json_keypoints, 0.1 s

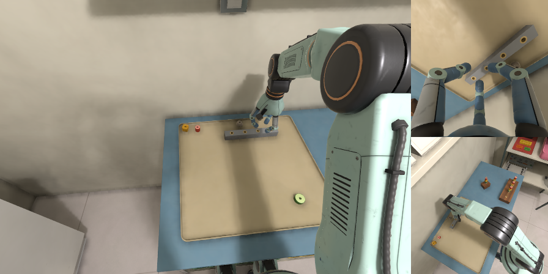R 516 -86 914, -2 0 -100, 96 27 -2, 37, tips 0 -27 146, 23 13 147, -23 13 147. Base. Camera 50 201 1469, 61 -7 -79, -11 -99 0
{"arm": {"points": [518.5, -85.5, 1034.4, 488.6, -93.6, 915.1, 543.0, -78.3, 913.8], "thumb": [0.0, -26.5, 146.3], "index": [22.6, 13.1, 146.8], "middle": [-22.6, 13.2, 147.0]}, "base": [0.0, 0.0, 0.000]}

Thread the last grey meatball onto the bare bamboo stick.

{"arm": {"points": [562.8, -60.6, 1021.5, 533.3, -65.9, 901.9, 588.7, -55.9, 901.1], "thumb": [0.0, -26.0, 146.3], "index": [22.7, 13.2, 146.7], "middle": [-22.7, 13.4, 146.9]}, "base": [0.0, -0.2, 0.000]}
